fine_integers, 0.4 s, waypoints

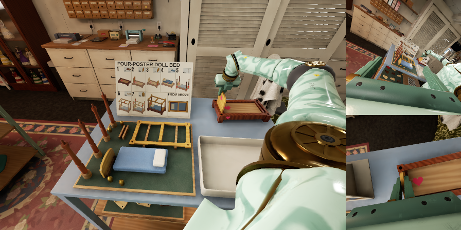R 394 -752 124, 23 -25 -94, -74 -68 0, 7. L 353 405 369, 49 -86 -14, -78 -51 36, 110. Base. Head -48 40. Camera 131 -63 543, 51 -57 -64, -74 -67 0
39359,-75182,12394,27141,-11938,4808,731,35288,40477,36853,17755,-6302,12467,11000,0,0,0,-8376,6966

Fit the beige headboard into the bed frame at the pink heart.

39388,-75187,12251,27137,-11932,4817,3231,35303,40476,36843,17754,-6303,12468,11000,-2,-18,4,-8371,6967
